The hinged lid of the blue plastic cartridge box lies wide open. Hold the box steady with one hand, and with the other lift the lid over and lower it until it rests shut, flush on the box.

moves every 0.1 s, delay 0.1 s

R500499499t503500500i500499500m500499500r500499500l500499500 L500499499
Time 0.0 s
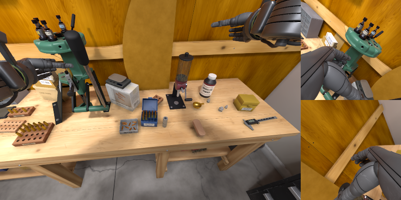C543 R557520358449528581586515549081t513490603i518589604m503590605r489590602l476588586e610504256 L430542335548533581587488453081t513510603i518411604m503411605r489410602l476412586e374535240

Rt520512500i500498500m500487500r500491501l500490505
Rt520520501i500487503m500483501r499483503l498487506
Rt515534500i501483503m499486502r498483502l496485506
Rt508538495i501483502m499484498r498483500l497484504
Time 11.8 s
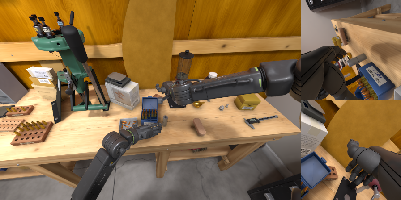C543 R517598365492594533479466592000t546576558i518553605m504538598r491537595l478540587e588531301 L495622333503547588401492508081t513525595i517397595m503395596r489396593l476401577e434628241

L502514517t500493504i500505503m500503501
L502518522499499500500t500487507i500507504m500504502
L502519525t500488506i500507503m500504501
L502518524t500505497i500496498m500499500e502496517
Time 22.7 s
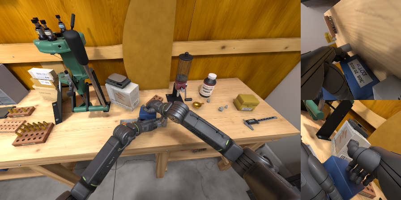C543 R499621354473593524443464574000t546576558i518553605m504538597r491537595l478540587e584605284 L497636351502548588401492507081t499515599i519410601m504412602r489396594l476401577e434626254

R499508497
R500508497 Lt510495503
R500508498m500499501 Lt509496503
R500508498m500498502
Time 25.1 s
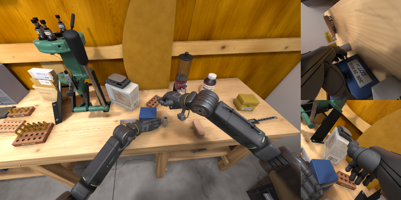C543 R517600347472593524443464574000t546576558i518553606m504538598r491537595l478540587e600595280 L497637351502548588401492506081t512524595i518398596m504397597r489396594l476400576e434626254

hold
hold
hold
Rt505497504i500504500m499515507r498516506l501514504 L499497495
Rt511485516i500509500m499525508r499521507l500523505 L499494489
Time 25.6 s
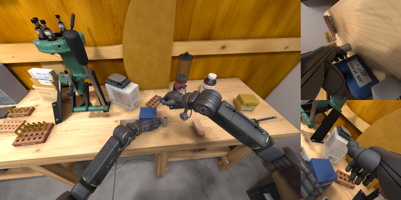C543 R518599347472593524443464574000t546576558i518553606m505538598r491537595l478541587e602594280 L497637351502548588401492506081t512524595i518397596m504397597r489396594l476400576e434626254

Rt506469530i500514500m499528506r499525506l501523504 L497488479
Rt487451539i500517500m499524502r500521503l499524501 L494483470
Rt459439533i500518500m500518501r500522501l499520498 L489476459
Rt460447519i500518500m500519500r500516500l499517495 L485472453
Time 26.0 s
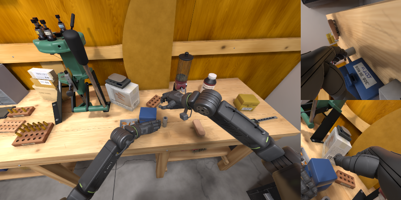C543 R518599346472593524443464574018t549539593i518570606m503569606r490566603l477571592e602594279 L496633344502548588401492506081t512524595i518397596m504397597r489396594l476400576e433627249

Rt473462504i500513499m500518499r500520499l500511495 L482471454e480499469
Rt490479497i500509498 L481474460
Rt496490497i500505498r500510499l500506497 L483480471
Rl500506497 L487487480
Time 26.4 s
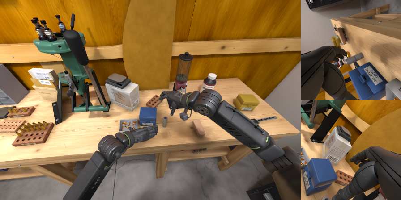C543 R518599347472593524443464574080t515494605i518584606m503588605r490587603l477582589e602594280 L491625331502547588401492506081t512524595i518397596m504397597r489396594l476400576e428627239

L492493489
Ri500504499
L499498498
hold
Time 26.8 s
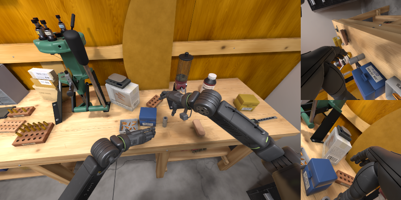C543 R518599347472593524443464574081t513490603i518587605m503590605r490590602l476588586e602594280 L488622326502548588401492506081t512524595i518397596m504397597r489396594l476400576e425626236

hold
hold
hold
hold
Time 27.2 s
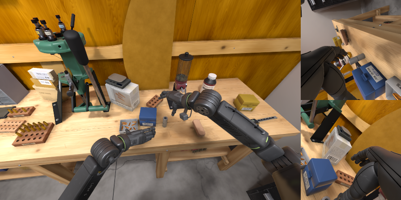C543 R518599347473593524443464574081t513490603i518589604m503590605r490590602l476588586e602594280 L488622326502548588401492506081t512524595i518397596m504397597r489396594l476400576e425626236

hold
hold
hold
hold
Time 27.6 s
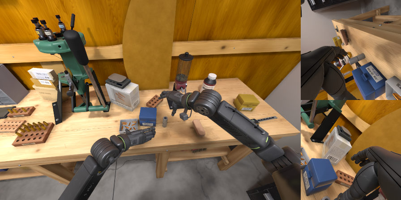C543 R518599347473593524443464574081t513489603i518589604m503590605r490590602l476588586e602594280 L488622326502548588401492506081t512524595i518397596m504397597r489396594l476400576e425626236

done
